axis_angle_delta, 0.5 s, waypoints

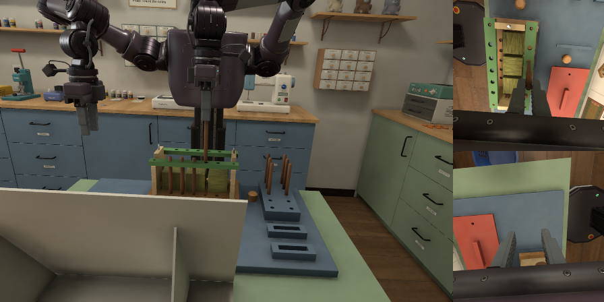R 460 -276 213, 0 0 -100, -100 0 0, 36. L 486 34 270, 0 0 -100, 100 -1 0, 9. Base. Camera 1146 89 409, -94 0 -33, -2 100 5

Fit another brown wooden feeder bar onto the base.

right position: -0.1 0.0 0.0; rotation: -0.62 -0.41 0.67 0.1
left position: 0.0 0.0 -6.0; rotation: -0.14 -0.28 0.95 0.4; gripper: 0.0
base: 0.0 0.0 0.0
